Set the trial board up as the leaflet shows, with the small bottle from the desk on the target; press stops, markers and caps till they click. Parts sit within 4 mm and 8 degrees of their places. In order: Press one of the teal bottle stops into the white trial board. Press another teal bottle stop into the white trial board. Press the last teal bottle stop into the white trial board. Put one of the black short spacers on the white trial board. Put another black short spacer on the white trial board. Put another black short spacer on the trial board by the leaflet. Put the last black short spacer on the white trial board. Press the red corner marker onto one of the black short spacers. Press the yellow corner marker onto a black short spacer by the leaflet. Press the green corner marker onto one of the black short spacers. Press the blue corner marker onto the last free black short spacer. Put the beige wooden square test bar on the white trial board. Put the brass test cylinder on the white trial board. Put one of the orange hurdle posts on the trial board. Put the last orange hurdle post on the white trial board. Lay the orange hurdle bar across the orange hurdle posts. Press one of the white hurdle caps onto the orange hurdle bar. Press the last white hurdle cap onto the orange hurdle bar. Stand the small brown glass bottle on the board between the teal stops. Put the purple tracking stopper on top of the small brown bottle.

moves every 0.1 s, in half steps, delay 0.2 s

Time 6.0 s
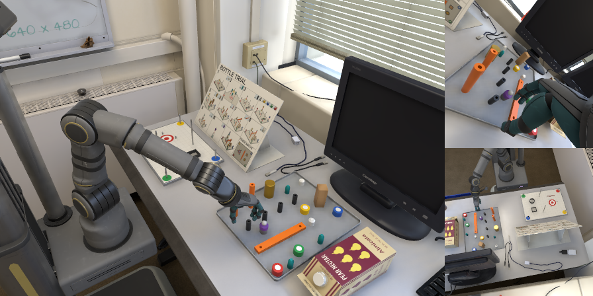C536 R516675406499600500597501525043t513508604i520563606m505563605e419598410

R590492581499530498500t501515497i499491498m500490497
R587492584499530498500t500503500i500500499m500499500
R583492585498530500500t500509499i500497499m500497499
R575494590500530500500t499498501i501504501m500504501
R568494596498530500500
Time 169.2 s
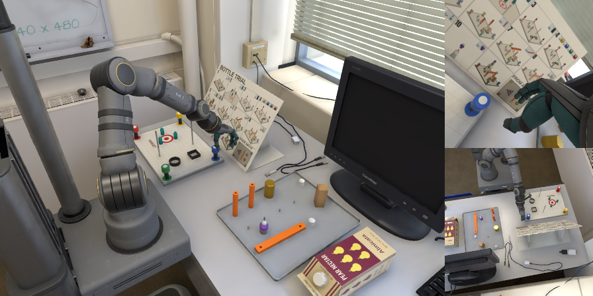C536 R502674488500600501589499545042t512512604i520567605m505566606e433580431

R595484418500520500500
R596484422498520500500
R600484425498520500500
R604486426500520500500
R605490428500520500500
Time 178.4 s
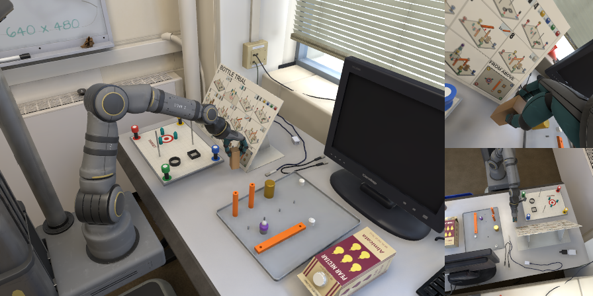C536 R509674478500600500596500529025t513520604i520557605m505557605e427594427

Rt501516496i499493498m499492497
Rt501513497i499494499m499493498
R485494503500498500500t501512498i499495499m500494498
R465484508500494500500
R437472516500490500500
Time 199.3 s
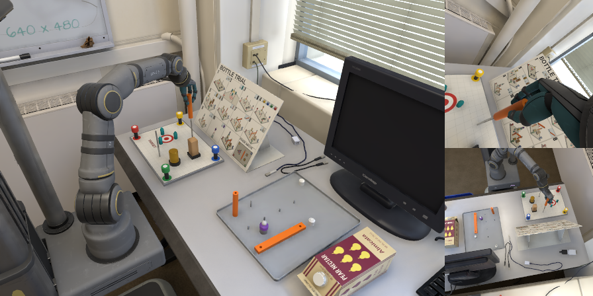C536 R467646524500600500547500588011t513527604i520549605m506552605e422594429

hold
Rt501506498i499497499
Rt501505499i499498499m499497499
R503498497
hold
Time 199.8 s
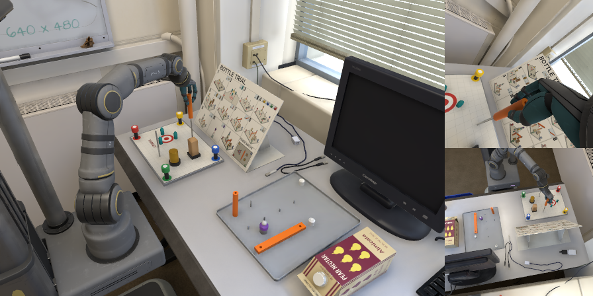C536 R467646524500600500547499588011t513527604i521550606m506552605e422594428

Rm500498499
hold
hold
R500506498
R500512498
R500516498
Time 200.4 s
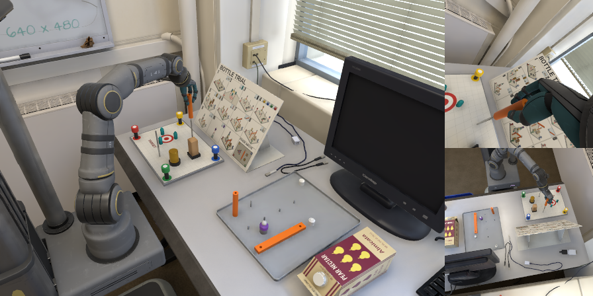C536 R467646523500600500547499588012t513527605i520550605m505552605e422594428

R502514499
R502510499
hold
hold
hold
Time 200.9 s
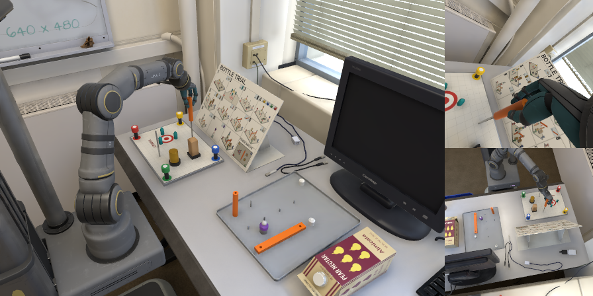C536 R467649523500600500547499588012t513527605i520550605m505552605e422594428

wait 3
R500516500
R502534500
R502554500
R502564499
R500570498
R502570499
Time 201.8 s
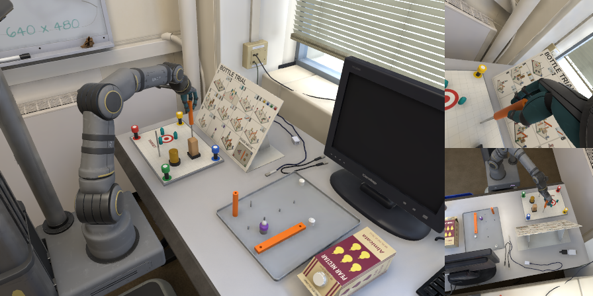C536 R467654524500600500547499588012t513527605i520550605m505552605e422595429

R502570499
R502570499
R500562498
R500554498
R500534498
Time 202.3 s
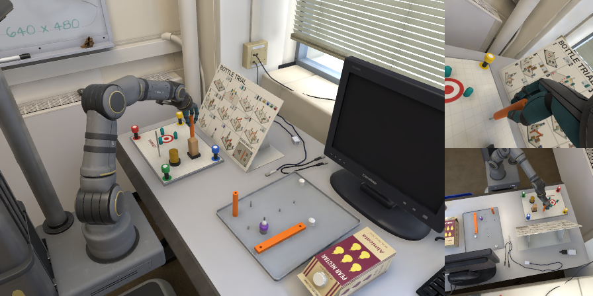C536 R467671523500600500547500588012t513527605i520550605m505552605e423597433

Rt500504499
Rt500501500i500499500m500499500
R502496499t500499500i500501500m500501500
R502494499t500499500i500502500m500502500
Rt500498500i500502500m500502500
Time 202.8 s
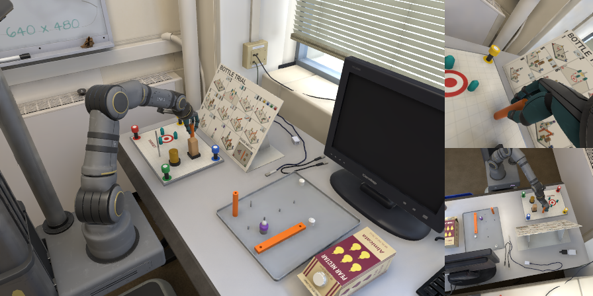C536 R467679523500600500547499588012t513527605i520550605m505552605e424599435

Rt500497500i500503500m500503500
Rt500495500i500506500m500505500
Rm500504500
R500500500
R500496500
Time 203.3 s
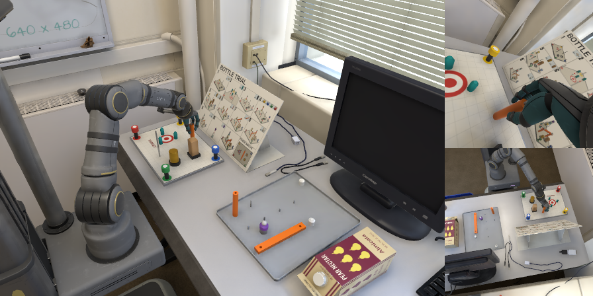C536 R467678523500600500547500588019t512523605i521554605m505556605e424599435

R500474498
R502448499
R502420499
R503406497t500498500i499502500m500502500
R509402479t500497500i499503500
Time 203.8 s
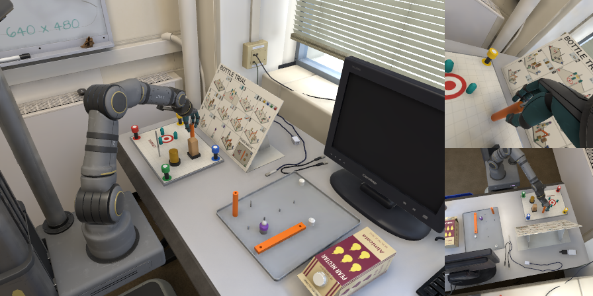C536 R467674523500600500547499588025t512521605i521558605m505558605e424598434

R517412461500504502500
R533442428500510502500i500501500
R543474403498514500500
R549500386498514500500
R552512383500514500500
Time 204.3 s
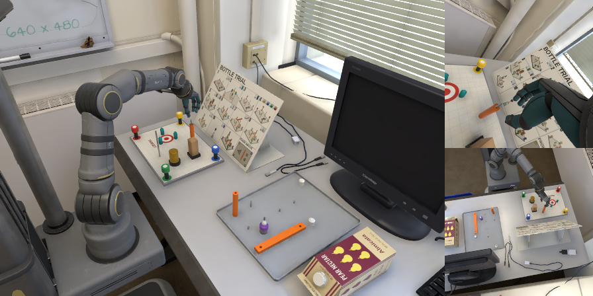C536 R470654517500600501549500587030t512518605i520561605m505560605e423592424

R553518381500516502500
R553518381498516500500
R553518381498516500500
R552518383498514500500
R552518383500514502500e501498434
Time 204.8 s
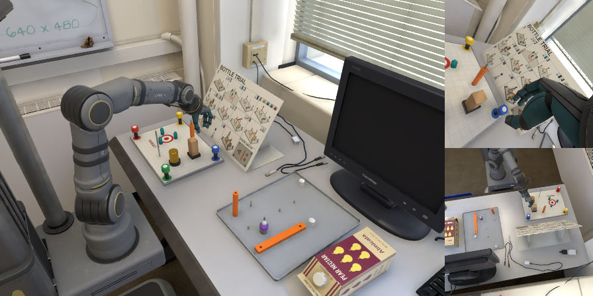C536 R481656490500600501560499580030t512518605i520561605m505560605e423587406

R552518383500514502500
R550518382498514501500
R552518383498516500500
R552518383498516500500
R552518383498516500500
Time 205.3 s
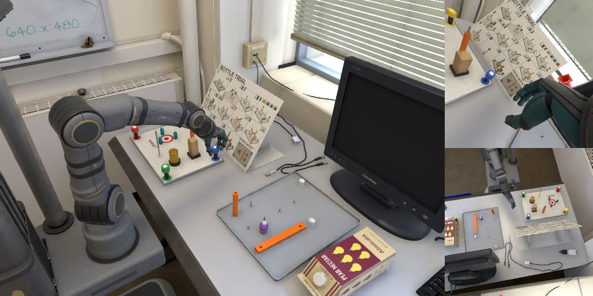C536 R493661462500600501568500573030t512518605i520561605m505560605e423587391

R552516385498514500500
R547518394500514500500
R537526420500510500500
R524532450498508500500
R512524476
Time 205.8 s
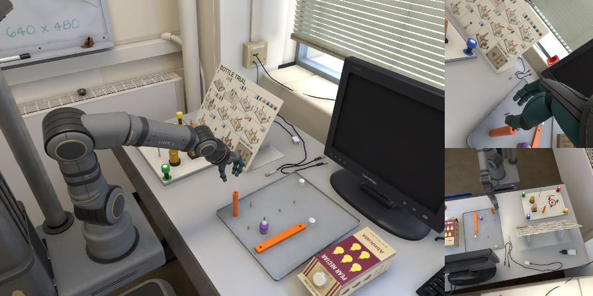C536 R505665435500600501577499564030t512518605i520561605m505560605e422588382

hold
R502502499500500500500
hold
hold
hold
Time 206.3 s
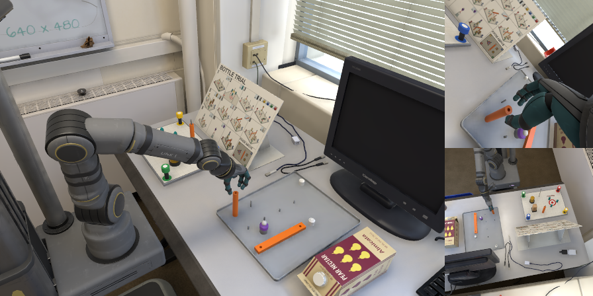C536 R508669428500600500579500562030t512518605i520561605m505560605e424588381

hold
hold
hold
R500500502
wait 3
R502514500
R501528502
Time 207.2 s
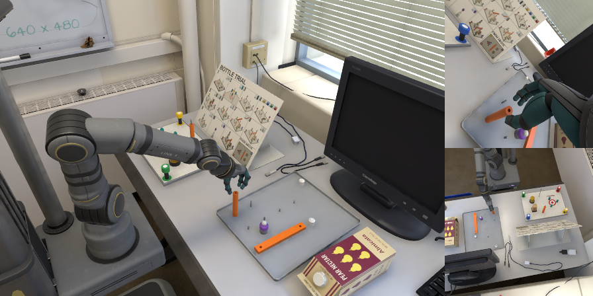C536 R507669428500600500579500562030t512518605i520561605m505560605e424588381

R501540502
R500544500
R500542500
R500536500t500504500i500497500m500498500
R502524500t500506500i500494500m500495500
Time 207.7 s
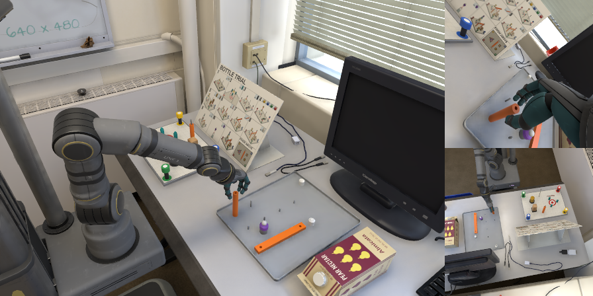C536 R507676428500600500579500562030t512518605i520561605m505560605e427589383

R502514500t500506500
Rt500506500i500494500m500495500
Rt500505500i500494500m500495500
Rt500505500i500494500m500495500
Rt500505500i500494500m500495500
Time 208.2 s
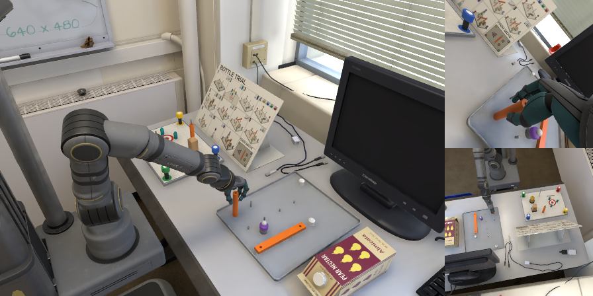C536 R507681428500600500579500562019t512524605i520555606m505555605e431589383

Rt500502499i500498499m501500500
Rt501507498i499497499m500499499
Rt501511496i499496498m500497498
R502496500t501510497
R502474500t501508498
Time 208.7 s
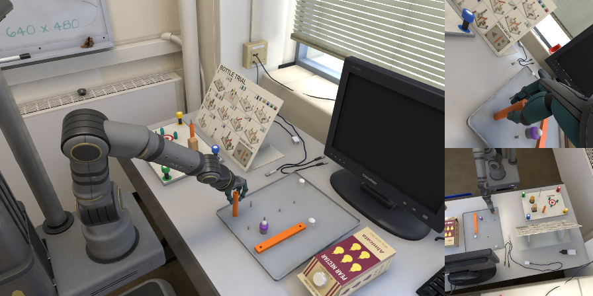C536 R507681428500600500579500562013t512526605i520550606m505552605e431589383

R502448500t501506499
R500422500e457496490
R497406505t501507498
R487402520500496500500t501508498
R474410541500492502500t501509497m500496499
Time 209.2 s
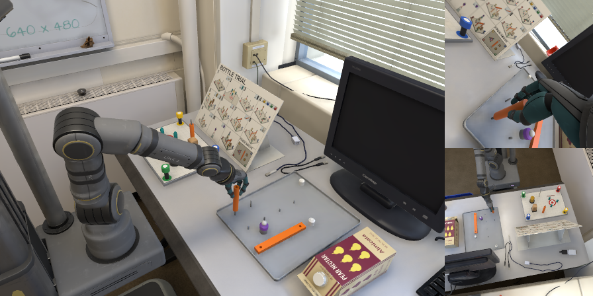C536 R507673429500600500579500562011t512527605i520550605m505552605e426588383

R457434570500486502500i499496499
R446456592500480500500
R435472604500478500500m500495498
R430480605502478500500
R424484603501478502500
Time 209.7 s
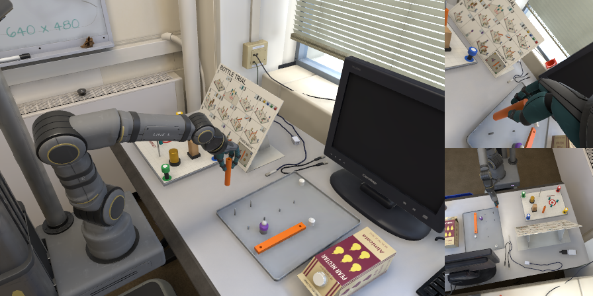C536 R500655440500600500574500568011t513528604i520550606m505552606e419589380

R421484601501478502500
R417484598500478500500
R414484595500476500500
R413482591502476500500
R410482588502478500500
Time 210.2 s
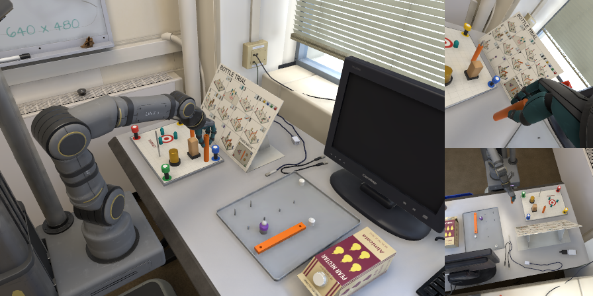C536 R482650464500600500561500580011t513528604i520550606m506552605e418588384

R406484585502478500500
R404484584500478502500
R403484580500478502500
R400484575502478500500
R399484571502478500500
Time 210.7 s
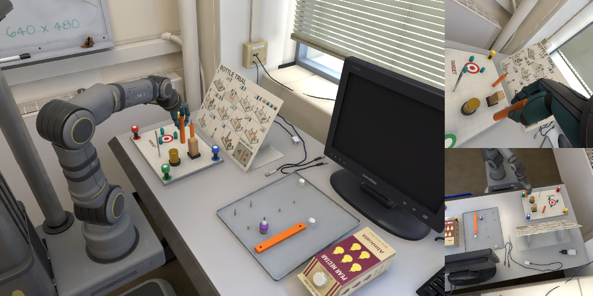C536 R460646485500600500545500589011t513528604i520550606m506552605e419587391

R404486566502480500500
R427500551500484502500
R454514530501490502500
R478516513502494500500
Rt501506499i500497499m499496498
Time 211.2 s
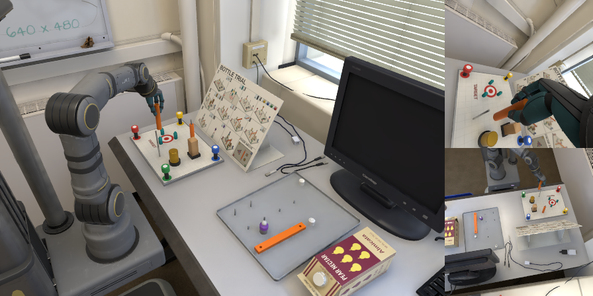C536 R438644502501600499530500595011t513528604i520550606m506552605e419586400

hold
hold
hold
hold
hold
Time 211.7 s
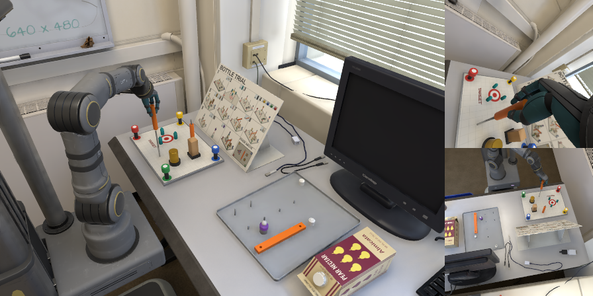C536 R435646504500600500527500596011t513527605i520550605m505552605e419586401

hold
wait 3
R501504496
R497510493
R497514495
R500514498
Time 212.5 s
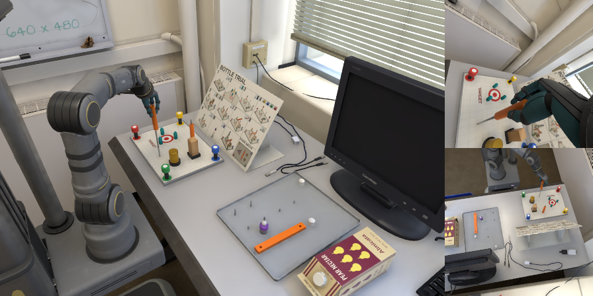C536 R435646503500600500527500596011t513527605i521550605m505552605e419586401

R502510499
hold
hold
hold
hold
Rt499507498m501497499
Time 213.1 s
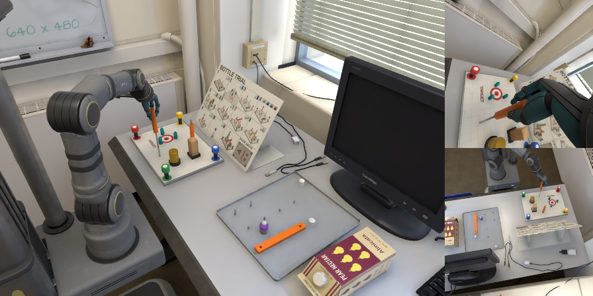C536 R435649503500600500527500596011t513527605i521550605m505552605e419586401

hold
hold
R502516500
R503534503
R503554503
R502564500
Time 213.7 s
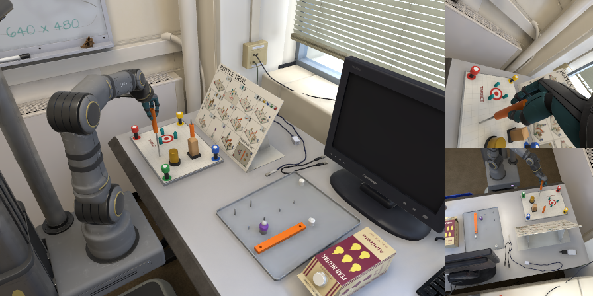C536 R435650503500600500527500596011t512528605i521550605m506552605e419586401

R500570498t502507498
R500570498
R502570499i499497499
R502568499
R502564499t501507498m499496498
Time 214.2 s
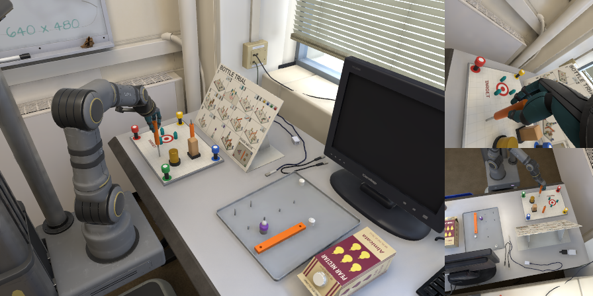C536 R435664503500600500527500596011t512528605i521550605m506552605e419587406

R500554498
R500536500
Rt500505498i499498499m500497499
R502500499t500501500i500499500m500499500
R502494499t500499500i500501500m500501500
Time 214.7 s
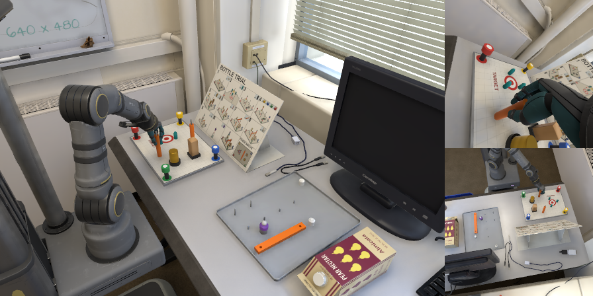C536 R435678503500600500527500596011t513528605i520550605m505552605e420588412

Rt500499500i500501500m500501500
Rt500498500i500502500m500502500
Rt500498500i500503500m500503500
Rt500494500i500507500m500506500
Rm500504500
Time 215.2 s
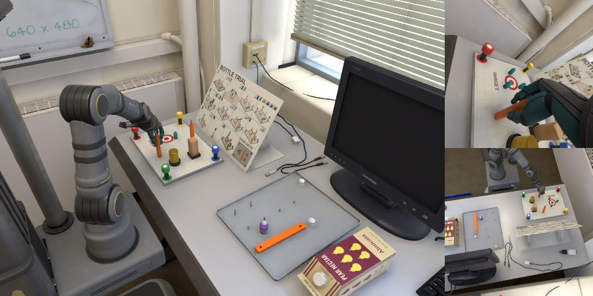C536 R435678503500600500527500596014t513526605i520551605m505554605e420588412

hold
R502494499t500499500
R502474499
R502448499
R504422499
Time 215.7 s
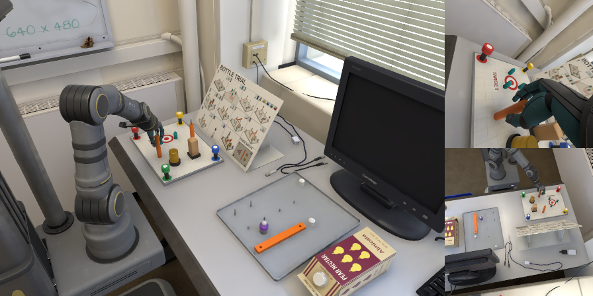C536 R435678503500600500527500596026t512520605i520558605m505558605e420588412

R512408494500502502500t500498500i500502500m500502500
R534416485500514502500t500495500i500504500m500504500
R557438474500528500500
R580472465500540500500
R589498461500544500500
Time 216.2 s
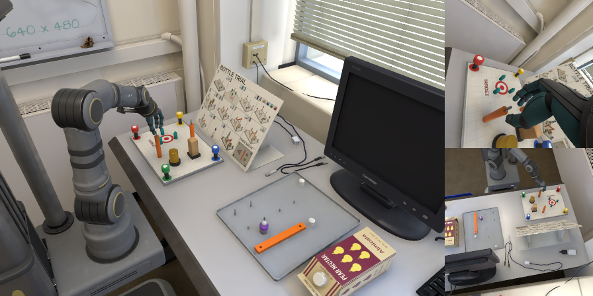C536 R437661502500600500530500595029t512519605i520560606m505560605e419587404

R592514458498544500500
R591518456498544500500
R591518454500544500500
R590520451500544500500
R586520448500544500500
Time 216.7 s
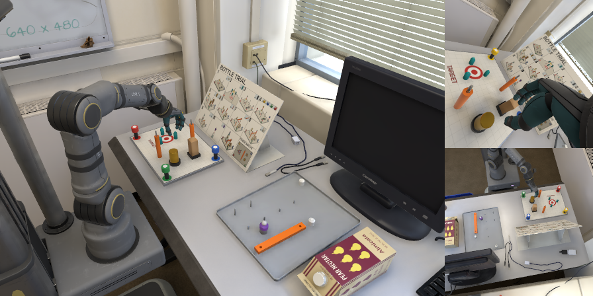C536 R457660493500600500560500580034t512516605i520562606m505562605e420586401

R584518448498546500500
R585518446499546498500
R583518445500544498500
R579518443500544500500
R578518440500544500500
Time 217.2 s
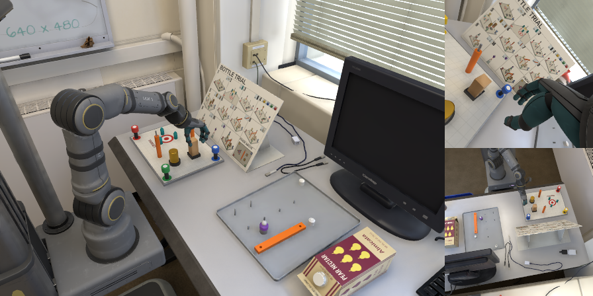C536 R477664481500600500585500553034t512516605i520562606m505562605e421586402

R576518438500544500500
R574518437500544500500
R573518435498544500500
R571518433499544498500
R569518432499544498500e518508527
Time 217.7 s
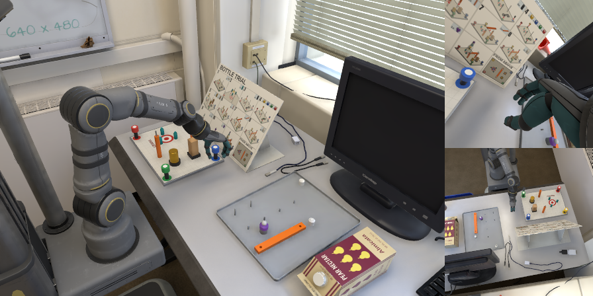C536 R495669467499600501598501520034t512516605i520562606m505562605e424587405

R567518432500544498500e518510529
R564518429500544500500
R565518425500546500500
R563518424500546500500
R561518424500544500500
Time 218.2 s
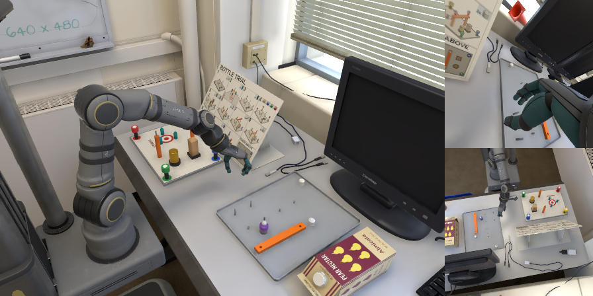C536 R511673451500600500599500484034t512516605i520562606m505562605e429589411

R558518421500544500500
R558520419498544500500
R557520417498544500500
R555522416498544500500
R551524413500544498500
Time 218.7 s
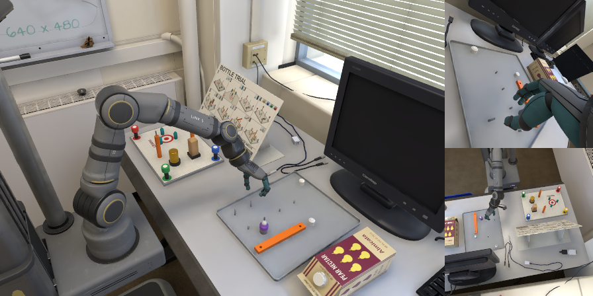C536 R525678433499600500586501449034t512516605i520562606m505562605e437593418

R549526415500542498500
R539522429500536498500
R530518443500530500500
R523516454500524500500
R522518458500522500500
